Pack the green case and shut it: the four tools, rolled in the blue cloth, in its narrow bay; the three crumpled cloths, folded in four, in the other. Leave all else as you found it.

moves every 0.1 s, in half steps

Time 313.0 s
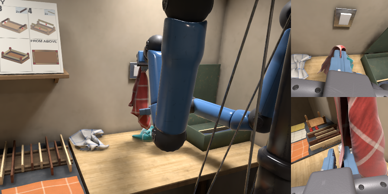C516 R500593511402518495495500600012e613577457 L502544514482547586598500520002e523577412

hold
hold
hold
hold
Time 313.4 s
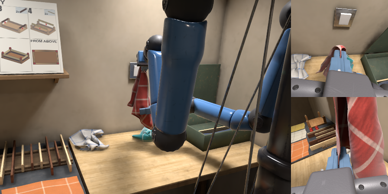C516 R500593511402517495495500600006e613577457 L502544514482547586598500520002e523577412

hold
hold
hold
hold
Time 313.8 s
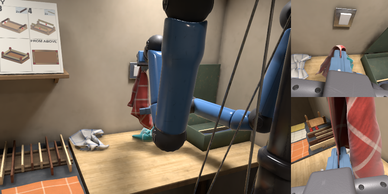C516 R500593511402517495495500600006e613577457 L502544514482547586598500520002e523577412

hold
hold
hold
R509500504504500495500 L497498497499504504500
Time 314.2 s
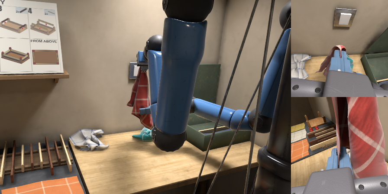C516 R500593511402517495495500600006e613577457 L502544514482547586598500520002e523577412

R519500507509500488500 L495498496496512509500
R522498511510500485500 L493500495496516511500
R523498512513500484500 L491500494495518513500
R529498514514500482500 L488500493495518513500
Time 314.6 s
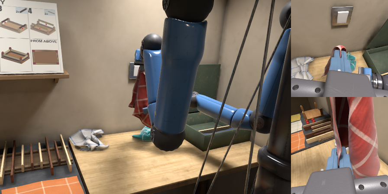C516 R504593513404528497494492600006e614577456 L500544513488549587599509509002e521577413

R533494515514500480500 L486504492494520515500
R535490516517500479500 L485506490494522515500
R536488517517500479500 L483508489494522515500
R538486519515500478500 L481512488493522517500
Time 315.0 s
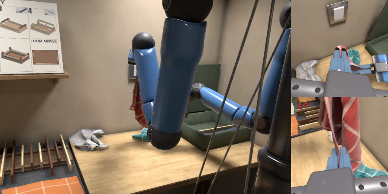C516 R512591517410543501492481598006e615577455 L497545511496552586598520492002e519576413

R539482520518500477500 L482518486493522519500
R541476521518500477500 L481522488493524519500
R541472521518500477500 L481526488493524517500
R538470519518500477500 L483528489493524517500
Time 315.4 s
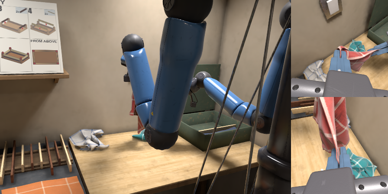C516 R521586522419558508488469594006e615577456 L493550508504556583591532473002e517576413

R536468519518500477500 L487530490491524518500
R533466515518500477500 L490530492491524518500
R529464514518500477500 L494532493493524517500
R523466512518500477500 L497532497493524517500
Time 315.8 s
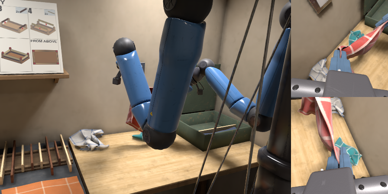C516 R529579525430569517481459589006e612577460 L490557506512562578579541455002e516576413

R520468510515500478500 L499530497493522517500
R518470509514500480500 L501526498494522515500
R517474507514500480500 L503524499494520515500
R513476505514500480500 L504520500492518514500
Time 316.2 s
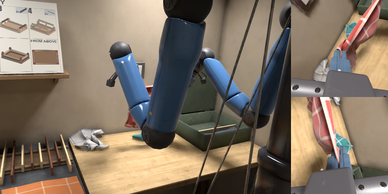C516 R533572527442577526474452584006e608575464 L490564506517567572565548441002e515576414

R511478504514500482500 L506516500495518513500
R509482504512500486500 L506516500496516511500
R509486504509500488500 L504512500496514511500
R506490502505500493500 L503506499
